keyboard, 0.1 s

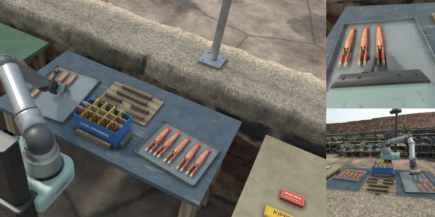R -439 1379 1644, 26 64 72, 94 0 -34, 31. Base. Camera 1401, 7 67 74, 99 -11 0

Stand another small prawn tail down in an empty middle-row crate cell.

> x5
